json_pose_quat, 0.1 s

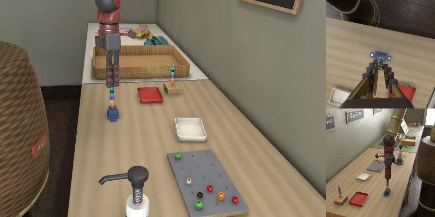R 266 448 146, 1 0 -100, -47 88 0, 14. Camera 471 -476 531, -1 88 -47, 100 4 5
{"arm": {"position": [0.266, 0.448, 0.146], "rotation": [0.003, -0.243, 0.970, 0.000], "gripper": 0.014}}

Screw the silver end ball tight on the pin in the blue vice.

{"arm": {"position": [0.266, 0.449, 0.146], "rotation": [0.002, -0.005, 1.000, 0.003], "gripper": 0.000}}
